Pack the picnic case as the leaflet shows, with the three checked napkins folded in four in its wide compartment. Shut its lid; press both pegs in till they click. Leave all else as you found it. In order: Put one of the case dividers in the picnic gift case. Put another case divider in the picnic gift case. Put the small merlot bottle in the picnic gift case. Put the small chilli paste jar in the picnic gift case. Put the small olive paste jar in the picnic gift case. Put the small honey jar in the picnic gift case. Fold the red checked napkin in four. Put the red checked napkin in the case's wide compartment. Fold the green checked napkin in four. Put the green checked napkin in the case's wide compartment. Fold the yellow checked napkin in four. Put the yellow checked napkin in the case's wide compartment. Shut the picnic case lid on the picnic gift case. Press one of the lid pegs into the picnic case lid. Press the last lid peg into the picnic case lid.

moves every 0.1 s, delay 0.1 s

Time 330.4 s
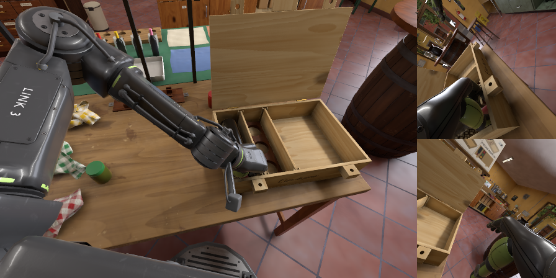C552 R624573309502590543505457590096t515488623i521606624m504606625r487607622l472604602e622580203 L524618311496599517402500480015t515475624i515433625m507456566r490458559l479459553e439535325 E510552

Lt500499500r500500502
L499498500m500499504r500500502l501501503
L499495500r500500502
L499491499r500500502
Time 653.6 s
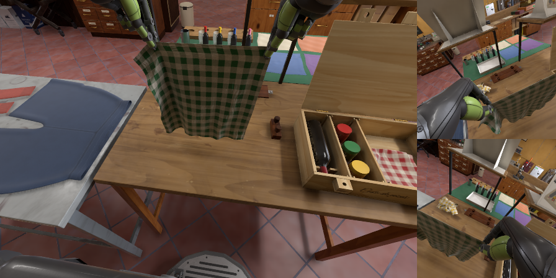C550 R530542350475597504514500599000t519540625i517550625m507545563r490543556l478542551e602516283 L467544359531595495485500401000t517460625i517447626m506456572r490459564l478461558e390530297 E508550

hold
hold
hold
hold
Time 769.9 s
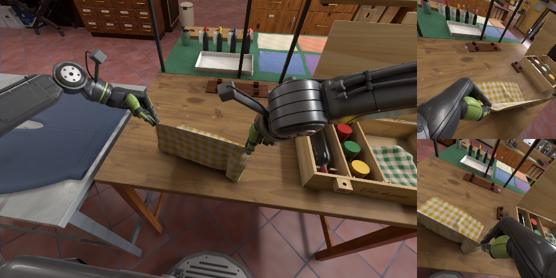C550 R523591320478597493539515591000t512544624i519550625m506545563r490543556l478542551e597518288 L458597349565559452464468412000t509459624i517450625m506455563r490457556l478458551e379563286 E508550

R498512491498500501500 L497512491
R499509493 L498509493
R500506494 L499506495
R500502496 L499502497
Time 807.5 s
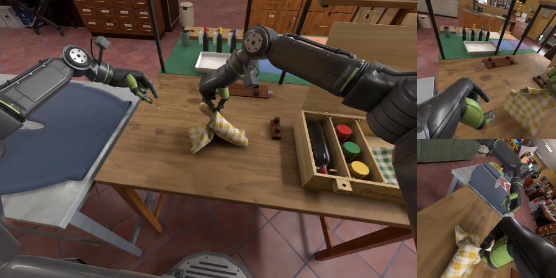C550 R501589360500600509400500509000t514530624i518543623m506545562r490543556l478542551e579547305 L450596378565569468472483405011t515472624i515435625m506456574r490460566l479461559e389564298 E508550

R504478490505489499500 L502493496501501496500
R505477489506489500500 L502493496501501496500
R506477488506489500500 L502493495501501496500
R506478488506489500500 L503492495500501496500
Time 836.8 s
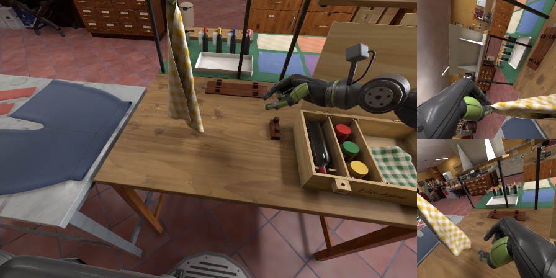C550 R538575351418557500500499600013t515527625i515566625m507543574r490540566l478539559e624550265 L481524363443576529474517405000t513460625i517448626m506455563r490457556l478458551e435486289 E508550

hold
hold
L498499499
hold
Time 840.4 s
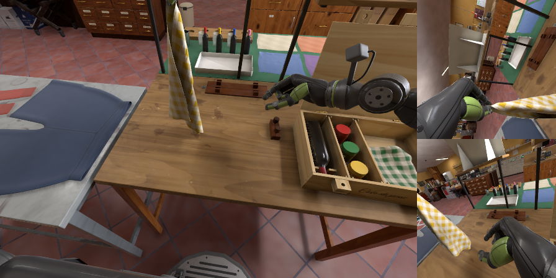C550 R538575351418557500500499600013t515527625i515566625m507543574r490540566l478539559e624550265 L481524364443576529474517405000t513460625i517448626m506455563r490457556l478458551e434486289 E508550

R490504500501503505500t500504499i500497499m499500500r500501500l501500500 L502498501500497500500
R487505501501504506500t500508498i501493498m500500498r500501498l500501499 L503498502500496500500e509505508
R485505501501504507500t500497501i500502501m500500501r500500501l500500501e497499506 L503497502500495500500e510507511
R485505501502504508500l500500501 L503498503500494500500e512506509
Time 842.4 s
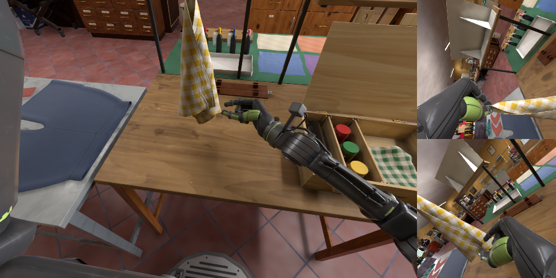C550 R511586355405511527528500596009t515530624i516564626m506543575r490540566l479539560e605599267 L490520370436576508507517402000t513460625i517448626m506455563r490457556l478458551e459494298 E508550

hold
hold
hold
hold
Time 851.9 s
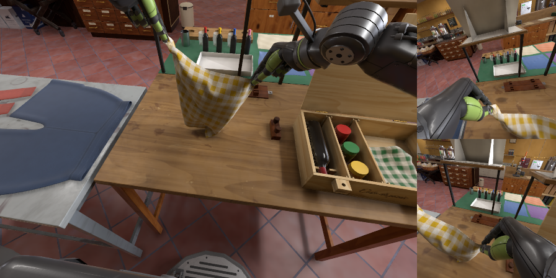C550 R528562358451586514519494598000t514540625i516552626m506545563r490543556l478541551e611543285 L470545372539591512521504402000t513460625i517449626m506455563r490457556l478458551e397515296 E508550

R504477499499500487500e488476506 L495515497501502487500
R503476498499500487500 L496515497501501487500
R502476498499500487500 L496515497501501487500
R501475499499500486500 L496516497501502486500
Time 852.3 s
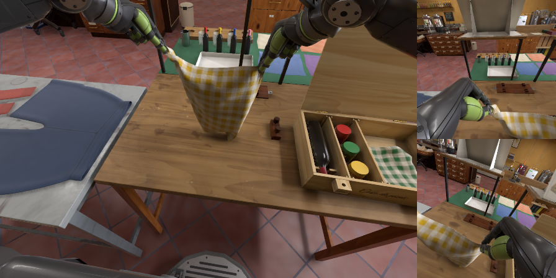C550 R530553358469594514518492598000t514540625i516552626m506545563r490543556l478541551e606533287 L469552371556582513519502402000t513460625i517449626m506455563r490457556l478458551e388524292 E508550

R501477499499499488500 L497514497500502488500
R500483499500499492500 L498510498500501492500
R501491499500500496500 L501505498500500496500
R502496499500500498500 L502501498500500498500
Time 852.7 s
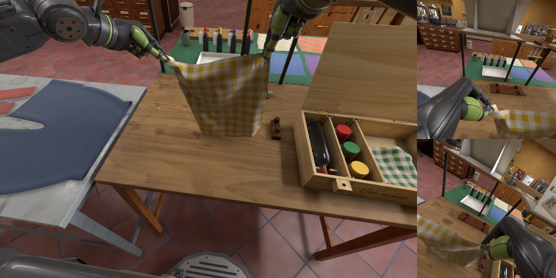C550 R531545358484598513515490598000t514540625i516552626m506545563r490543556l478541551e600524289 L469557370569572512518500402000t513460625i517449626m506455563r490457556l478458551e383532289 E508550

hold
hold
L500499499
hold
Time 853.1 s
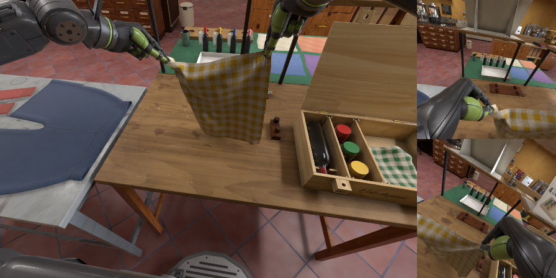C550 R531545358485598512515490598000t514540625i516552626m506545563r490543556l478541551e599524289 L469558370569571512517499402000t513460625i517449626m506455563r490457556l478458551e382533289 E508550

hold
hold
hold
hold
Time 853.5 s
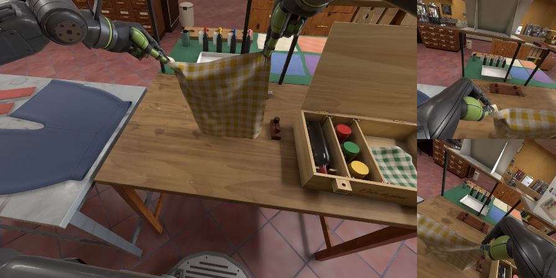C550 R531545358485598512515490598000t514540625i516552626m506545563r490543556l478541551e599524289 L468558370569571512517499402000t513460625i517449626m506455563r490457556l478458551e382533289 E508550

R502499499 L503499499e502495501
R503499499
hold
L501498498
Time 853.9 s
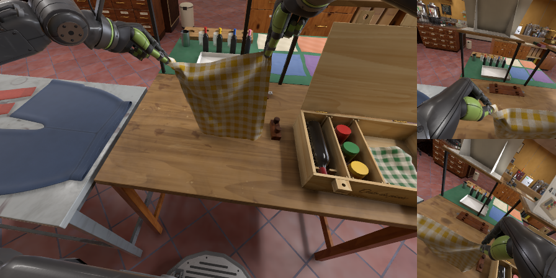C550 R532545358485598512515490598000t514540625i516552626m506545563r490543556l478541551e599524289 L469558370569571512517499402000t513460625i517449626m506455563r490457556l478458551e383532289 E508550

hold
hold
R499496499500500498500 L501502499501501499500
R498493499501500496500 L502506498501501496500
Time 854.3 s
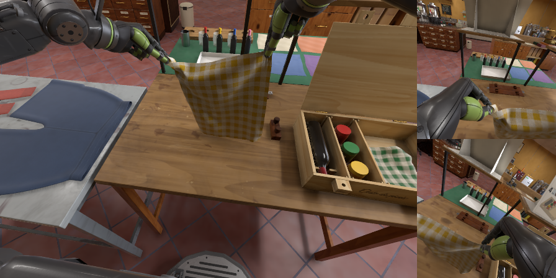C550 R532545358485598512515490598000t514540625i516552626m506545563r490543556l478541551e599524289 L469558370569571512517499402000t513460625i517449626m506455563r490457556l478458551e383532289 E508550

R495488499501500494500 L502511497501502493500
R492485499500500492500 L503513497501503491500
R491485499500500490500 L503514497501504491500
R492485499501500490500 L504515497501504491500
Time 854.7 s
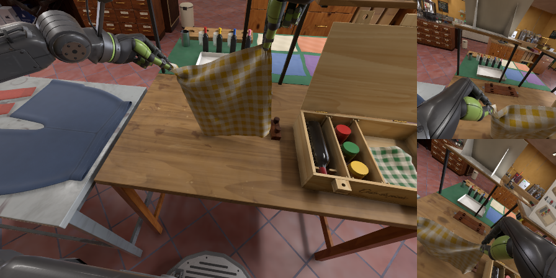C550 R529540358495599513514488598000t514540625i516552626m506545563r490543556l478541551e594520291 L470563370577563510514499401000t513460625i517449626m506455563r490457556l478458551e381536288 E508550

R493485499501500490500 L505515497501504490500
R493486499501500491500 L506514497501504490500
R493488499501500491500 L507513497501503490500
R493489499500500491500 L508513497501503490500
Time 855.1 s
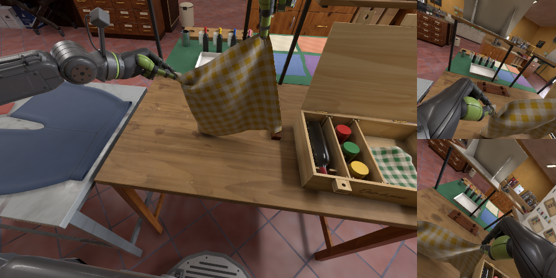C550 R526534358510598514512484598000t514540625i516552626m506545563r490543556l478541551e586513292 L473569368586550506507499400000t513460625i517449626m506455563r490457556l478458551e379541287 E508550

R493489499500500491500 L508512496501504491500
R493489499501500492500 L508512496501504492500
R494490499501500493500 L508511497501503493500
R494491499500500493500 L510511496500503494500
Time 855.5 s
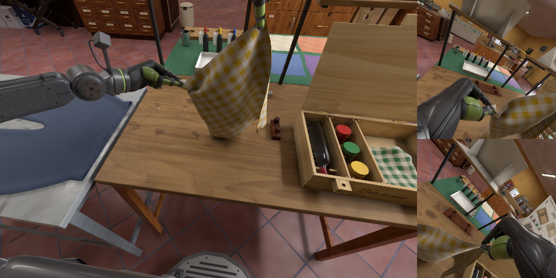C550 R523530358523596515510482598000t514540625i516552626m506545563r490543556l478541551e578509293 L476575367592539502502499400000t513460625i517449626m506455563r490457556l478458551e380546288 E508550

R494492499500500493500 L511511496500503494500
R493491499500499494500 L511511496500503493500
R494492499500499494500e484492498 L512510496500503493500
R494493499500500493500 L513510495500503494500
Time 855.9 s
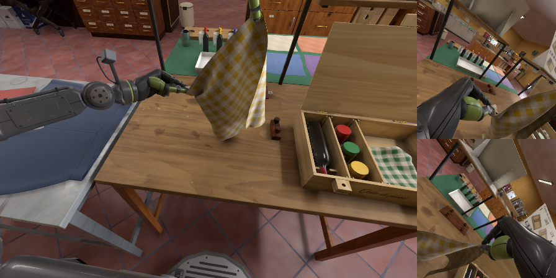C550 R520526358532594515508482598000t514540625i516552626m506545563r490543556l478541551e571506293 L480580366596529497498499400000t513460625i517449626m506455563r490457556l478458551e381556289 E508550

R494493498500500493500 L513510495500502494500
R494494499500500494500 L513509496500502494500
R496495499500500496500 L510506497500502495500
R498497499500499497500 L507503497500501497500
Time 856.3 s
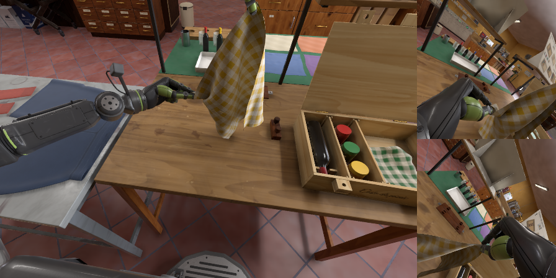C550 R518524358541590515506481598000t514540625i516552626m506545563r490543556l478541551e564503292 L486584365598520494494499400000t513460625i517449626m506455563r490457556l478458551e383569290 E508550

hold
L502499498
hold
L501499499
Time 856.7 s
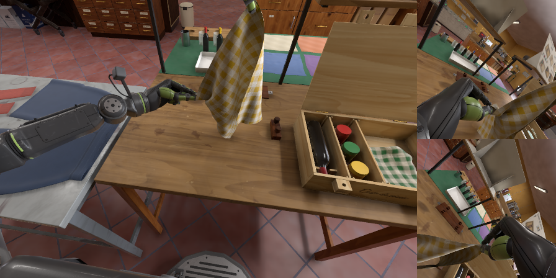C550 R517523358543589515505481598000t514540625i516552626m506545563r490543556l478541551e562503292 L487584365598518494494499400000t513460625i517449626m506455563r490457556l478458551e384572290 E508550

Lt503481493
Lt503488495i502510496m500501503r500501502l500501501
Lt502502498i500496499m500501506r500501503l501501503
Lt501511499i498486500m500501510r500502508l501503506
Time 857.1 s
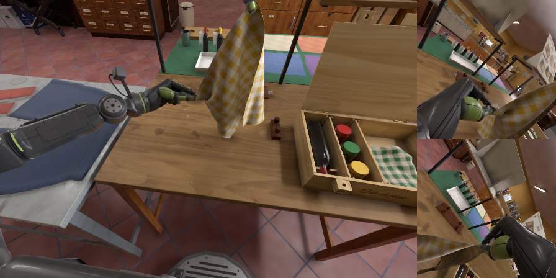C550 R517523358543589515505481598000t514540625i516552626m506545563r490543556l478541551e562503292 L487584365598518494494499400000t514461625i517449625m506456564r490458557l478459552e384572290 E508550

Lt502512500i498484500m500500509r500501505l501502507
Lm500500502
Lt500504500i499495500m500500502r500500502
Li500499500l500500501
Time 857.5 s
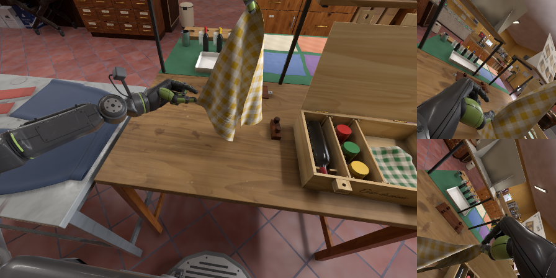C550 R517524358543589515505481598000t514540625i516552626m506545563r490543556l478541551e562503292 L487584365598518494494499400013t515472625i515434625m507456572r490459563l479461559e384572290 E508550

Lr500500502
Lr500500502
hold
hold
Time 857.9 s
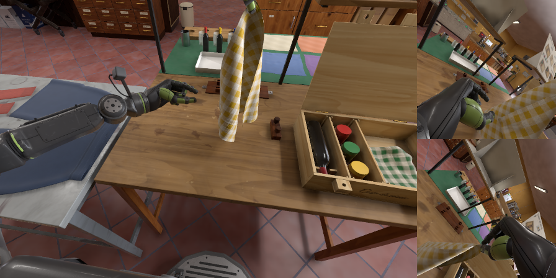C550 R517524358543589515505481598000t514540625i516552626m506545563r490543556l478541551e562503292 L487584365598518494494499400013t515473624i515433625m507457574r490460566l478461559e384572290 E508550

hold
hold
L499498499500501500500
L496498499
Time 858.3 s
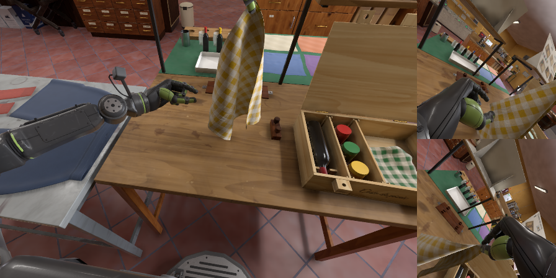C550 R517524358543589515505481598000t514540625i516552626m506545563r490543556l478541551e562503292 L487584365598518493493499400013t515473624i515433625m507457574r490460566l478461559e384572290 E508550

L493498500
L490498501
L489497501
L489497500
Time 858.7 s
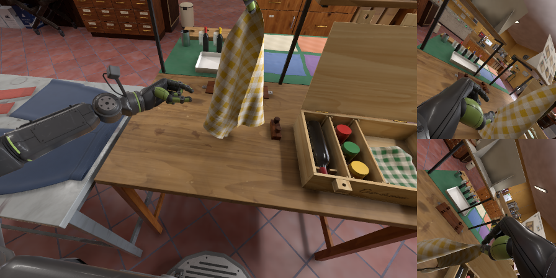C550 R517524358543589515505481598000t514540625i516552626m506545563r490543556l478541551e562503292 L483584365598518493493499400013t515473624i515433625m507457574r490460566l478461559e384574288 E508550

L492498499
L496498500
hold
hold
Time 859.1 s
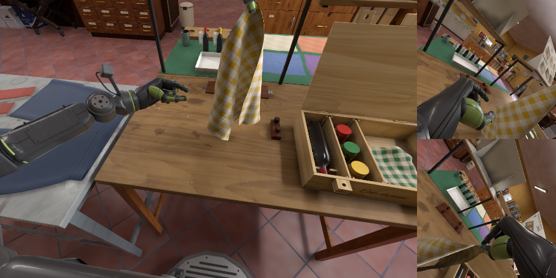C550 R517523358543589515505481598000t514540625i516552626m506545563r490543556l478541551e562503292 L479584366598518493493499400013t515473624i515433625m507457574r490460566l478461559e383575286 E508550

hold
hold
hold
hold
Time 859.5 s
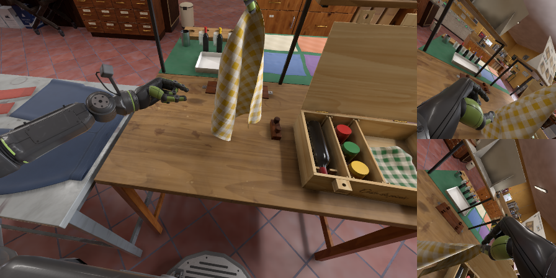C550 R517524358543589515505481598000t514540625i516552626m506545563r490543556l478541551e562503292 L479584366598518493493499400013t515473624i515433625m507457574r490460566l478461559e383575286 E508550

hold
hold
hold
hold
